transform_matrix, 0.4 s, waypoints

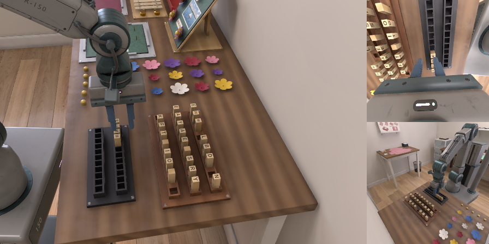R 367 71 84, 1 -1 -100, -98 -19 -1, 28. Camera 495 -490 611, 1 73 -68, 100 1 3
matrix: 0.189 -0.982 0.009 0.367 -0.982 -0.189 -0.005 0.071 0.007 -0.008 -1.000 0.084; gripper: 0.028

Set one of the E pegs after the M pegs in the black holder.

matrix: 0.189 -0.982 0.007 0.493 -0.982 -0.189 -0.005 0.154 0.006 -0.006 -1.000 0.090
